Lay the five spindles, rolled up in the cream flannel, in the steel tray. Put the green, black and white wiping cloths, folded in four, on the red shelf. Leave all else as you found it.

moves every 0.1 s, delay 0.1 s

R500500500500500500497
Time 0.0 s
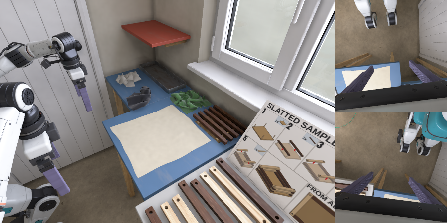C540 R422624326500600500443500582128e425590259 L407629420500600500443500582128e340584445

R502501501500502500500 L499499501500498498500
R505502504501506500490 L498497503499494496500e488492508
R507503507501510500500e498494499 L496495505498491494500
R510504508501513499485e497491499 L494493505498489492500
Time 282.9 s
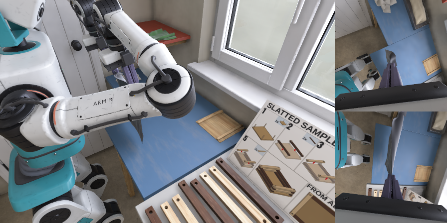C540 R473596389515598509583482552002e503552324 L443600438517598511594480529002e375516478

hold
hold
R502504499e500499496 L501505500
R504509497e500499491 L503510498
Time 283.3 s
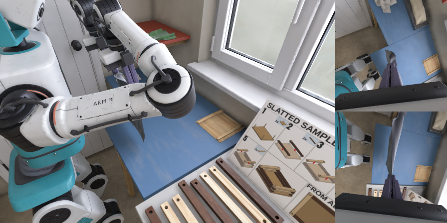C540 R473596389515598509583482552002e503552324 L443600438517598511594480528002e375516478

R506514496e500499487 L504514497
R506516496500500501500e499498485 L505516497
R507516497e499498486 L506517498
R508516498e500502489 L507516500
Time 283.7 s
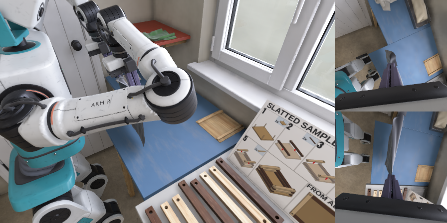C540 R475601388514599509583483552002e503551319 L444606437517598511594480528002e379516477

R510515501 L509515502
R511515503 L511515505
R512514505 L512514506
R512514506 L512514507
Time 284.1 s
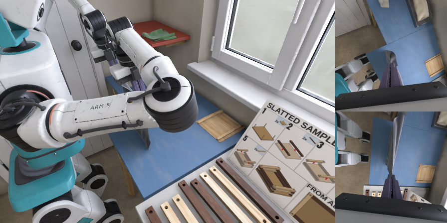C540 R479608389514599509583483553002e503553316 L448613438517598511594480528002e385518477

R512513506 L511514508
R512513507 L511513508500500500500e510504500
R512513507500500500500 L512513508
R512513507 L512513507500500501500
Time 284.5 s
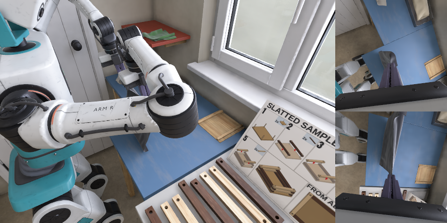C540 R484614392514599509583483552002e504557317 L453619441517598510594481529002e390521477

R512513507 L512513508
R512513507500500500500 L512513508
R512513507 L511513508500501500500
R512513507 L512513508500501501500
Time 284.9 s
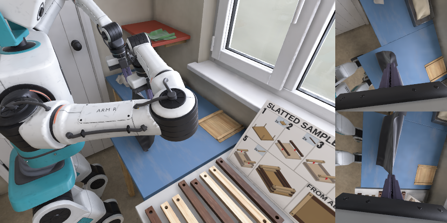C540 R489620395514599509584484552002e505560318 L458625444516598510594482529002e395524478

R511513507 L512513508499500501500
R512513507499500501500 L512513508
R512513507 L511513508
R512513507 L511513507500500501500
